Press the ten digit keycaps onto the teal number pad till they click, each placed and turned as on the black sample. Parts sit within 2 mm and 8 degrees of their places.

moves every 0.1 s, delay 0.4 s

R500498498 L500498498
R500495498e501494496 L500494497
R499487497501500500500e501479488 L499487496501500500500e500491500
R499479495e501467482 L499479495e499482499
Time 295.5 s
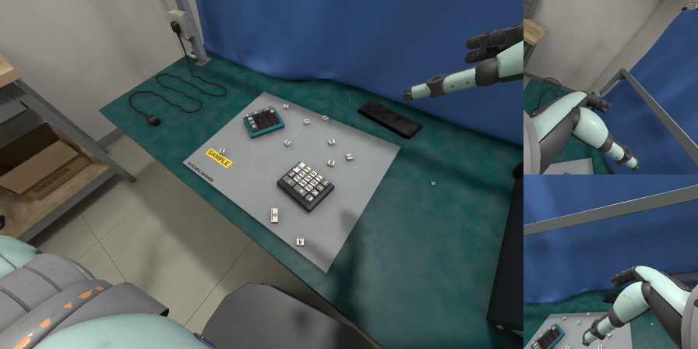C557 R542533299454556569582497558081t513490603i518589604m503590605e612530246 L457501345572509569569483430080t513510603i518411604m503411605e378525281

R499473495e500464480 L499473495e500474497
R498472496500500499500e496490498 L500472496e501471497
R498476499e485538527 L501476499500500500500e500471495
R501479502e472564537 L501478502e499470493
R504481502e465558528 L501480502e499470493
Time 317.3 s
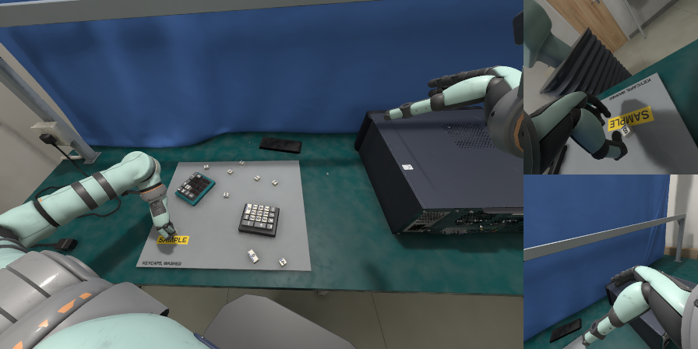C551 R549540313455556570582496557081t513490603i518589604m503590605e597573266 L422638314500600500455500589017t514481590i514440592m506463562e377577277

L500516498499503500500t500497500i500503499m500500499
L501516499t500498500i500502500m499500500
L501511499500501500500i500501500
L500505499t500497499i500503499m500500498
L500501499501500500500t500499500i500501500m500500501
Li500502500m501500500
Lm500500501
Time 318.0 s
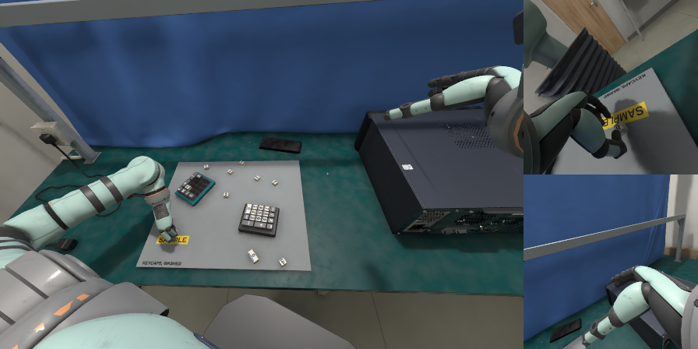C551 R549540313455556570582496557081t513490603i518589604m503590605e597573266 L422643314500600499458501591014t514479590i514441591m506463562e379581277

Lt500499500i500502500
Lt500496500i500504500
Li501504500
Lt501496500i501505500
Li501505500
Li500504500
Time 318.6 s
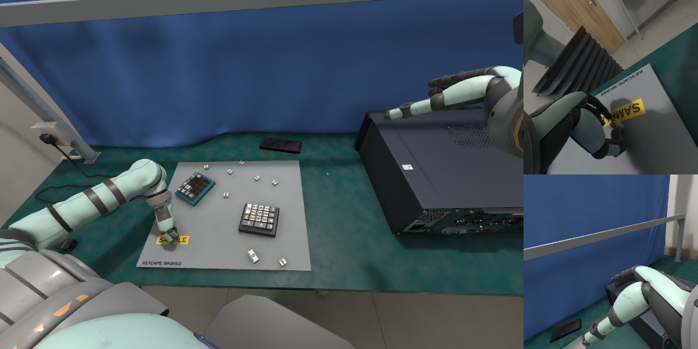C551 R549540313455556570582496557081t513490603i518589604m503590605e597573266 L422646314500600500458500591011t514478590i514444591m505463562e379582277

Lt500502500i499500500
Lt500500499i500502499m500500499
Lt500498498i501503498m500500497
L500497499t500497498i501504498
L500495499t500496499m500500497
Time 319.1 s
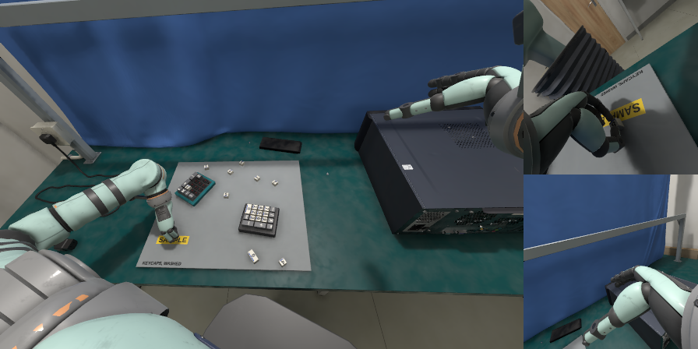C551 R549540313455556570582496557081t513490603i518589604m503590605e597573266 L422645314500600500458500591005t515474591i515449592m505463562e379582277

L501490499m500500497
L501482499500499500500e497491502
L501472501500495500500i500504499m500500497e494484502
L501468505500489500500e493479502
L503476513500477500500e496489499
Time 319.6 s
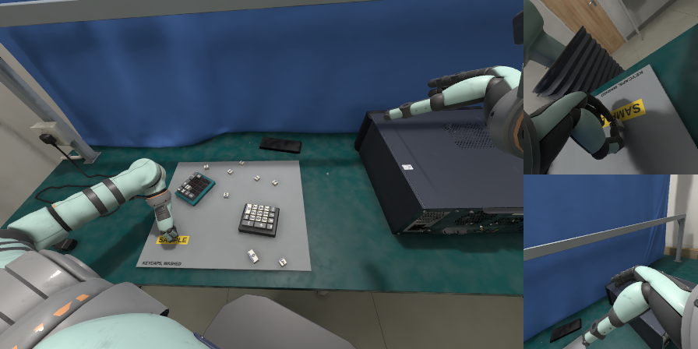C551 R549540313455556570582496557081t513490603i518589604m503590605e597573266 L422645314500600500458500591005t515474590i516450591m505463559e379582277

L505488520500465500500m500499498
L505496524500457500500
L505498527500453500500
L506499528500451500500
L506499527501451500500
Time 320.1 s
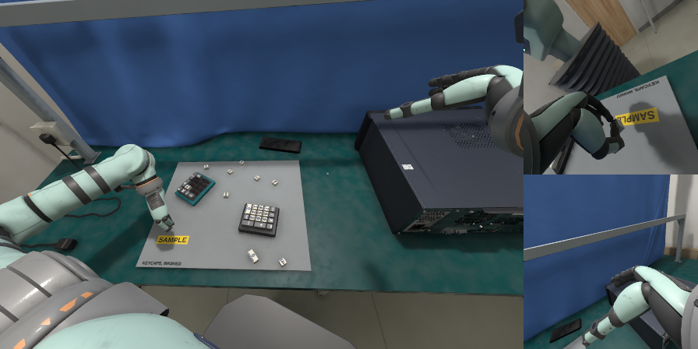C551 R549540313455556570582496557081t513490603i518589604m503590605e597573266 L422632317500600500441500581005t514474591i515450592m505463555e376574277

L506498527501451500500e501513485
L506499527501451500500e502512488
L506499528501451501500e501507492
L506498527501452501500e502505499
L506498524502458500500e504507503
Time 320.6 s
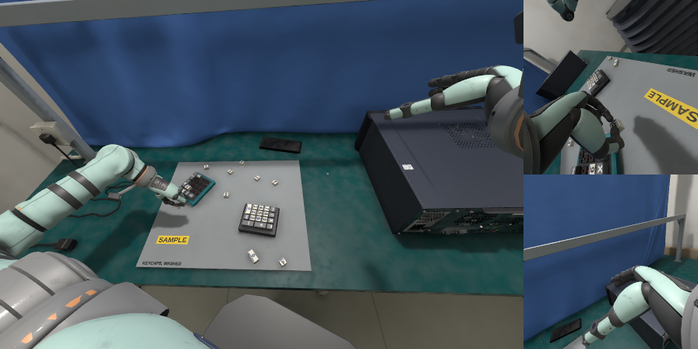C551 R549540313455556570582496557081t513490603i518589604m503590605e597573265 L425632331500600499401500515005t514474591i515450592m505462554e376579270

L506499519502465500500e506511505
L504504511501478500500
L502508505501490500500
L501506501501496500500
hold
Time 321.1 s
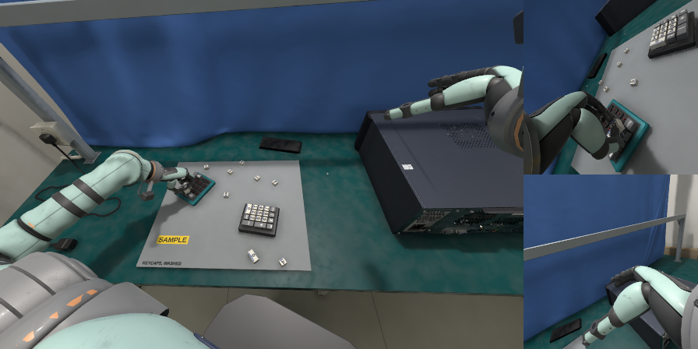C551 R549540313455556570582496557081t513490603i518589604m503590605e597573266 L428632346500600498428498431005t514474591i515450592m505462554e377582268

hold
hold
L500500499499500502500
L500503499498500503500
L500505498
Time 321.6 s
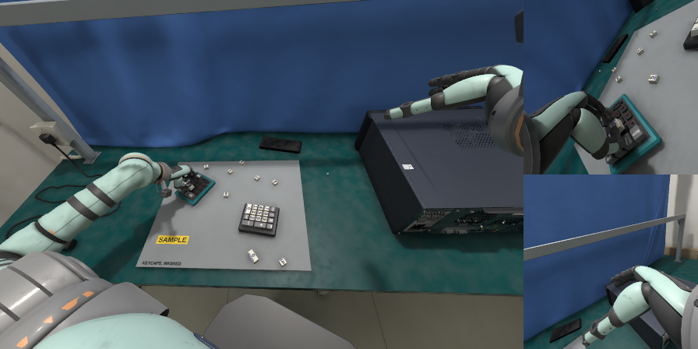C551 R549540313455556570582496557081t513490603i518589604m503590605e597572266 L429635351501600500451500413005t514474591i515450592m505462554e379587269

L500506498
L500504499
hold
hold
hold
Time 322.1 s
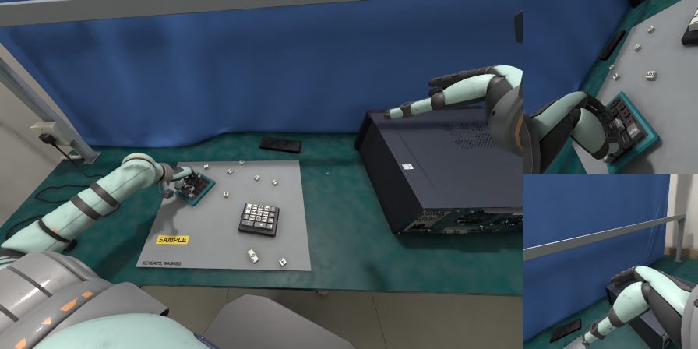C551 R549540313455556570582496557081t513490603i518589604m503590605e597573265 L429637351498600498451497413005t514474591i515450592m505462554e379587270

Lt500498499i500502499
L501499499t499500500i500501500
Lt500501500i500499500
L500496499t500502500i500498500
L499491499499500501500t500503500i499497500
L499488499498500501500t500501500i499496500m500501503
L500491499t501499500m500500505
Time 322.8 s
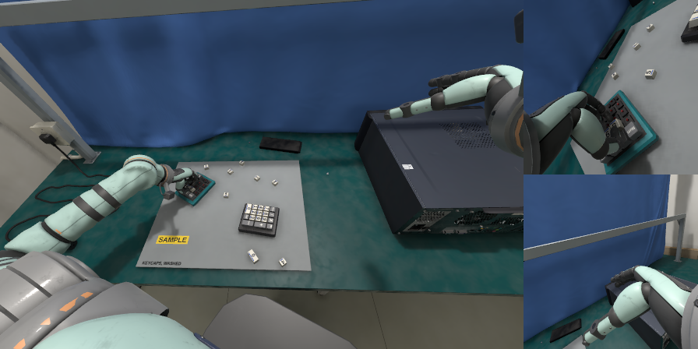C551 R549540313455556570582496557081t513490603i518589604m503590605e597573265 L429638351498600498451497413005t514474591i515450592m505462554e380588270

Lm500500505
Lt500499500m500500505
Lm500501504
Lt500497500i501503500
L498501498t500495500i501505500m500500502
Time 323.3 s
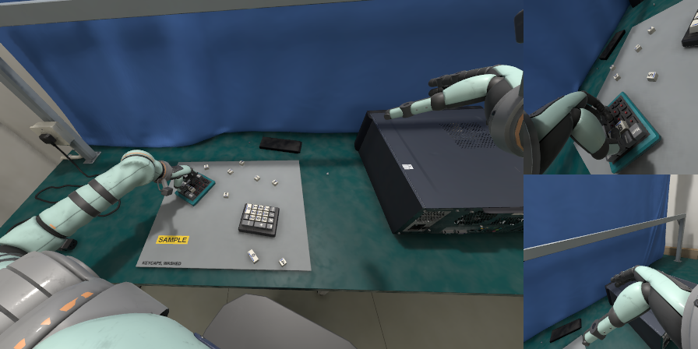C551 R549540313455556570582496557081t513490603i518589604m503590605e597573265 L429635351497600496451495413009t514476591i515446592m505463557e379585271

L497504497t500496500i501505500
L498504498i500506500
L500502499t500499500i500505500
L501502499t500499500i500505500
L500503498t500497500i501505499
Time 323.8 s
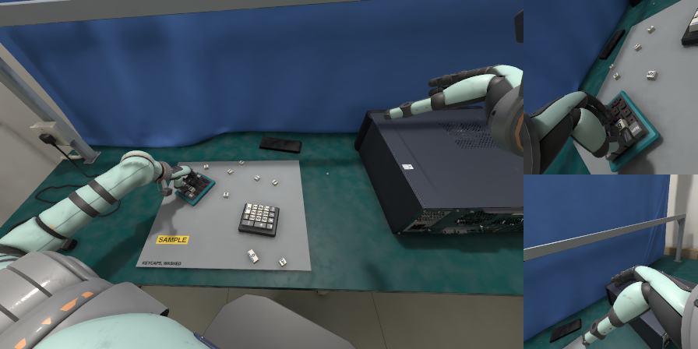C551 R549540313455556570582496557081t513490603i518589604m503590605e597573265 L428636351497600496451495413003t515472591i515449592m505464562e379585271

L500502498t500496500
L500500499500499500500t500496500
L500500499500496500500t500496500i500501500
L500499499500494500500t500496500
L500500499500496500500t500500499
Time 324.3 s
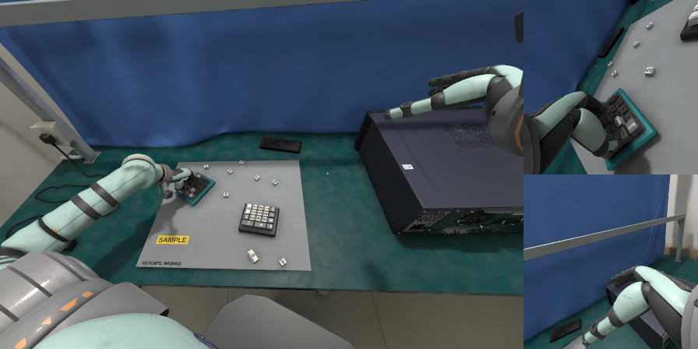C551 R549540313455556570582496557081t513490603i518589604m503590605e597573265 L428638350497600496451495413000t515470591i516456592m505463562e379587270

L500502499t501497498i501503499m500500499
L499506499i501504498m500500497
L498511499t501496498
L498511498m500500497
L499508498m500500497
